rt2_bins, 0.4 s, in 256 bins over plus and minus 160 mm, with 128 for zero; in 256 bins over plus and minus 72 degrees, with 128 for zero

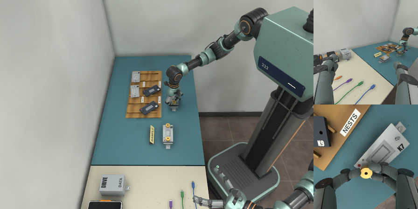R 374 -416 35, 0 0 -100, -97 -24 0, 17, tips 0 -18 129, 12 14 131, -12 18 131. L 573 161 225, 37 -91 -19, -93 -38 0, 126, tips 0 75 145, 12 -74 147, -12 -74 147. Base. Camera 878 390 1095, -29 -60 -75, -88 47 -4

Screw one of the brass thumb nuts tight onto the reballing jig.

0 128 128 128 128 128 130 219 128 113 136 128 140 136 128 144 138 128 128 128 128 128 128 0 128 128 128 128 128 128 128 128 128 128 128 128
